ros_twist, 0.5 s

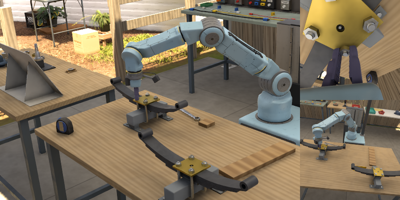R 584 -330 125, 0 -1 -100, 66 75 0, 16. Camera 1645 1115 824, -57 -73 -37, -77 64 -7

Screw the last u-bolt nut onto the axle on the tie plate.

twist: {linear: {x: 0.004, y: -0.014, z: -0.002}, angular: {x: 0.00, y: -0.01, z: -2.07}}
gripper: {position: 0.006}
